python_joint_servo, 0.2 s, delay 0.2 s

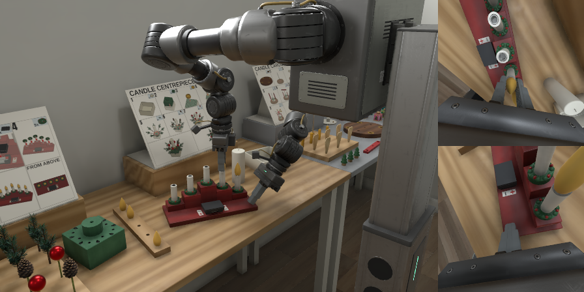R joints 52 12 -125 103 2 -48 73, 326 54 812, 29 55 -79, 88 -48 0, 0. L joints 86 9 -121 105 -60 -12 38, 426 92 922, 0 0 -100, 56 -83 0, 21. Torso joints 881. Base. Camera -339 942 1432, 63 -69 -36, -74 -67 -2
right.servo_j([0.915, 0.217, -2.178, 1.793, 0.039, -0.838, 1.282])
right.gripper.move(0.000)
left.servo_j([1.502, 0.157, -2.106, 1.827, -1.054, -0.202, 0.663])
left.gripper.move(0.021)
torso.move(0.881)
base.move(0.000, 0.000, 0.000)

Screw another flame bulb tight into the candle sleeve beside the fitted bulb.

right.servo_j([0.910, 0.212, -2.178, 1.776, 0.032, -0.829, 1.286])
left.servo_j([1.553, 0.125, -2.198, 1.832, -0.957, -0.172, -0.328])
left.gripper.move(0.000)
torso.move(0.882)
